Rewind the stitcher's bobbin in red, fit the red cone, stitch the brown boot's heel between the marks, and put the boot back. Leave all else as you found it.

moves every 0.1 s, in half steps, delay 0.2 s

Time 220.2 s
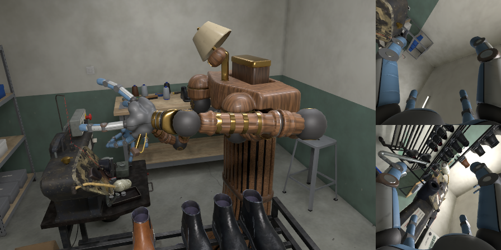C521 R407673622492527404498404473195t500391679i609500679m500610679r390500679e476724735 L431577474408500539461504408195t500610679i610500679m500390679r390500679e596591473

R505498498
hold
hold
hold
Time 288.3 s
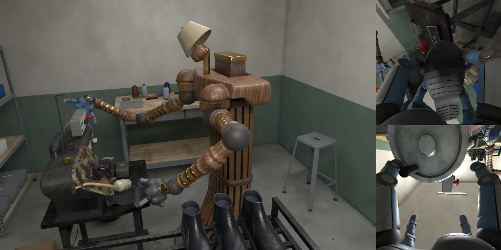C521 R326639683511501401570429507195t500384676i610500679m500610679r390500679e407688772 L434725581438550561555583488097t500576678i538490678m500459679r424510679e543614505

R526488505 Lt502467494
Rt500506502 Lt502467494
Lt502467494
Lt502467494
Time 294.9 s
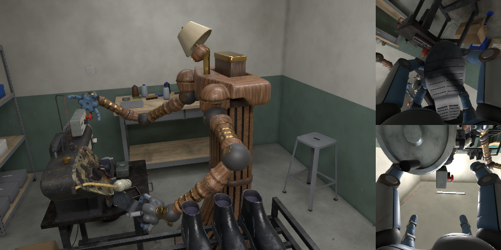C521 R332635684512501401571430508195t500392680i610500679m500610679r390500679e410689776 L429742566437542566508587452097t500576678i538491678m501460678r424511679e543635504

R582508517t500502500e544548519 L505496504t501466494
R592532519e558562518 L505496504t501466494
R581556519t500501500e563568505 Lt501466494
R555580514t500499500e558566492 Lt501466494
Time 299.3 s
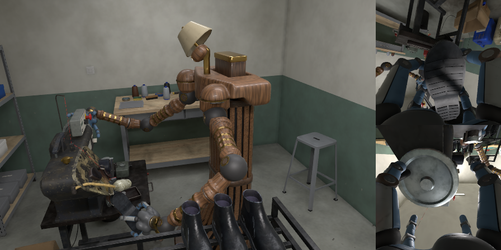C521 R325662683513500401569428509195t500388678i610500679m500610679r390500679e414698771 L422747559437536568483579442096t500576678i539491678m501460678r424511679e541648504

R509416504e482466506 L503498503492504508500t501466494
R526434506t500506502e494484508 L501500503491506511500t501466494
R536450508t500506503e502496510 L501500503490506513500t501466494
R542458509t500507504e508504512 L501500503488506512500t501466494
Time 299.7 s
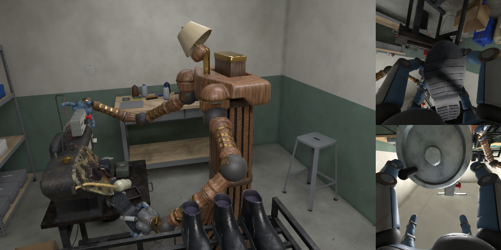C521 R322644682512501401569428508195t500384676i610500679m500610679r390500679e407687772 L422748559437536568481579441096t500576678i538491678m501460678r424511679e541648504

R546466510t500508504e511508511 L503500503489508511500t501466494
R542476509t500509504e510510508 L505500504491508511500t501466494
R526488505t500508503 Lt501466494
Rt500506502 Lt501466494
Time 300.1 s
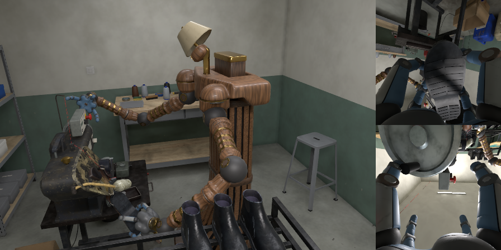C521 R330636684511501401570429507195t500388678i610500679m500610679r390500679e409688775 L421748558437535569478577440096t500576678i538491678m501460678r424512679e541650505

Lt501466494
Lt501466494
Lt501466494
Rt500501500 Lt501466494
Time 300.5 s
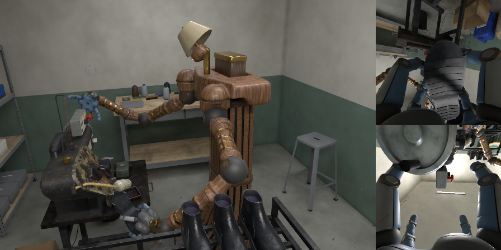C521 R332635684511501401571430508195t500393680i610500679m500610679r390500679e410689776 L421749558436535569476576439096t500577678i539492678m502461678r425511679e541651505

L504494506494502504500t501466494
L502496505498500499500t501466494
Rt500500501 L500496504502500494500t501466494
Rt500500501 L498498504506498492500t501466494r534467492
Rt500501500 L497498501506496490500t501466495m495545474
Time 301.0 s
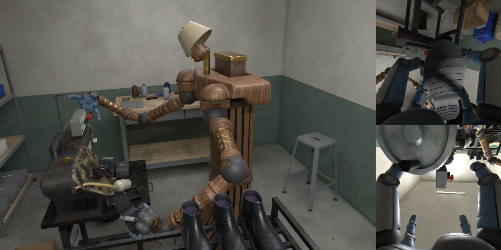C521 R332635684512501401571430508195t500392679i610500679m500610679r390500679e410689776 L421748558436535569478577440097t500577678i540492678m503461678r425510679e541650505

Rt500501500 L498498499504496491500t502466495m493544475r531470493
L500500500501498492500t502466495m490544475
L500500500t502466494i455526474m488544475
Rt500500499 Lt502466494m487545475
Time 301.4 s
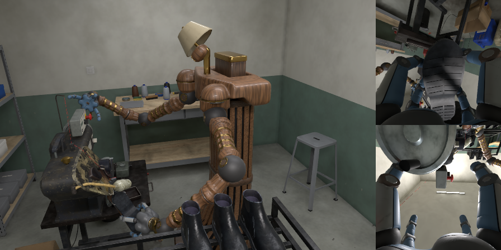C521 R332635684512501401571430508195t500391679i610500679m500610679r390500679e410689776 L421748558437535569484582445097t500576678i545494679m510460678r430504678e539649504

Lt502466494m486545475
Lt502466495
Rt500499500 Lt502466495m485545475r529474493
Lt502466495
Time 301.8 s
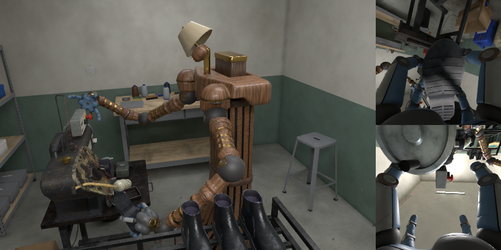C521 R332635684512501401571430508195t500391678i610500679m500610679r390500679e410689776 L421748558437535569485582445097t500576678i545494679m511460678r430503678e538649504

L502500501499498493500t502466495
L501498503502498490500t502466494m484545474r530473492
L501496503503496488500t502466494
L501496503504496486500t502466494m483545474
L502494505506496485500t502466494m481545474
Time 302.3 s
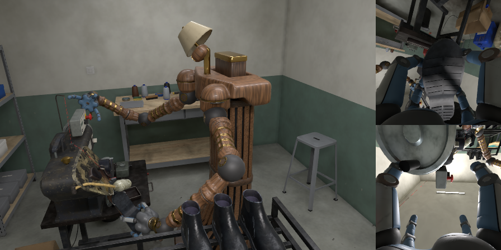C521 R332635684512501401571430508195t500390679i610500679m500610679r390500679e410689776 L421748559437535570487583446097t500576678i545495679m511460678r431502678e538648504

L500494504505496487500t502466494m480545474
Rt500500501 L498494504503498488500t502466494i452525473m478545474r528476493
L497496501502498490500t502466494m477545474
Rt500501501 Lt502466494m476545474r527476493
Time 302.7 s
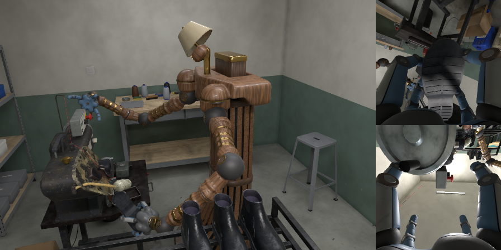C521 R332635684512501401571430508195t500390679i610500679m500610679r390500679e410689776 L422747559438536570492586449097t500577678i547496679m514460678r432500678e537646504

Lt502466494i452524473m475545474
Lt502466494
Rt500502500 Lt502466495m474545474
Lt502466495m473545474
Lt502466494
L496496500502498490500t502466494m472545473
L496496500504498486500t502466494m471545473
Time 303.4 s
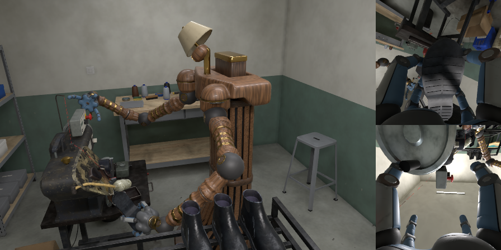C521 R332635684512501401571430508195t500390679i610500679m500610679r390500679e410689776 L422747559438536570492586449097t500577678i547496679m513460678r432500678e537646504

L496496498504496486500t502466494m470545473
L494496498504496486500t502466494m469545473
L494496500505496487500t502466494r528477493
L494496498505496487500t502466494m467545473
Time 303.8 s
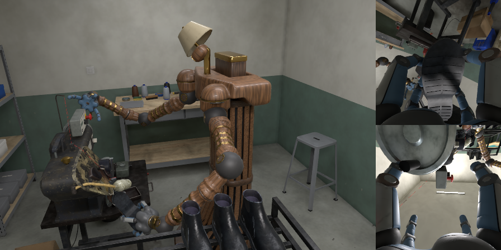C521 R332635684512501401571430508195t500390679i610500679m500610679r390500679e410689776 L422747560439536570494587450097t500577678i547496679m514460678r432500678e536645504

Lt502466494
Rt500501501 Lt502466494m466545473r528477493
Lt502466494
Lt502466494
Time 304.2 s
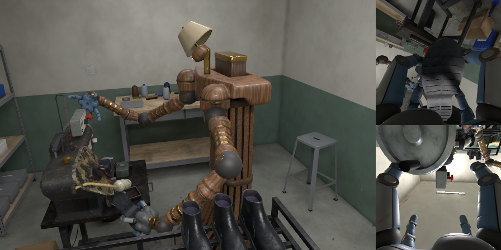C521 R332635684512501401571430508195t500390679i610500679m500610679r390500679e410689776 L422747560440536571496587452097t500577678i548496679m515460678r433500678e535644504

Lt502466495r529477493
Lt502466494
R512498503 Lt502466494i451524472
R547500511 L496498498501498492500t502466494
R582508517e545548521 Lt502466494
R592530519e561562521 Lt502466494
R579554518e564568507 Lt502466494
